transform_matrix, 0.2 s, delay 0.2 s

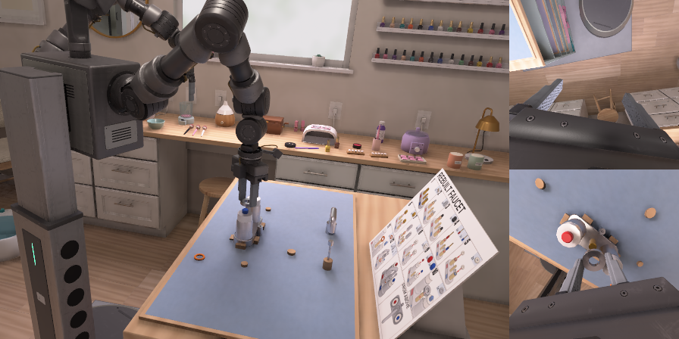R 163 -568 123, 0 0 -100, -30 -95 0, 40. L 456 -20 299, 0 0 -100, 0 100 0, 110. Base. Camera -699 -1145 619, 78 51 -36, 56 -82 6
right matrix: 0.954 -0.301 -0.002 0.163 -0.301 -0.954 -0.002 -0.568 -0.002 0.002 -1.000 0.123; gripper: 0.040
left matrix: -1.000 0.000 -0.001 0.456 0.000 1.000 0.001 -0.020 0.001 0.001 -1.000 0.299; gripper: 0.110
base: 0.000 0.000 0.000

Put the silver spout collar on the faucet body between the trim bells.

right matrix: 0.954 -0.301 -0.002 0.170 -0.301 -0.954 -0.002 -0.570 -0.001 0.002 -1.000 0.106; gripper: 0.030
